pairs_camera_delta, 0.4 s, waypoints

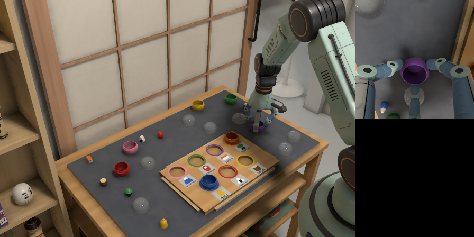R 297 23 1374, 0 81 59, -98 10 -14, 46, tips 0 -31 146, 27 16 146, -27 16 146. Base. Camera 861, 0 -81 -58

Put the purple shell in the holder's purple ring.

position x=-31 y=-19 z=-43 rotation rx=+0.0 ry=+0.4 rz=+0.1 grip=-15 thumb thumb_x=+0 thumb_y=+7 thumb_z=-2 index index_x=-10 index_y=-5 index_z=-3 middle middle_x=+10 middle_y=-5 middle_z=-3
